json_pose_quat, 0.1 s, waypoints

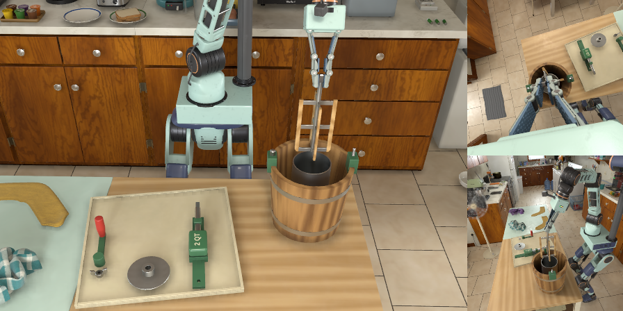R 484 330 484, 42 -1 -91, 1 -100 1, 11. Base. Camera 1650 133 1117, -80 -2 -60, -2 100 0
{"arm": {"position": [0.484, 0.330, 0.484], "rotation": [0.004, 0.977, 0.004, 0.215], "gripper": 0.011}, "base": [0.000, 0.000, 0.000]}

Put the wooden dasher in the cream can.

{"arm": {"position": [0.483, 0.332, 0.476], "rotation": [0.001, 0.977, 0.002, 0.214], "gripper": 0.000}}
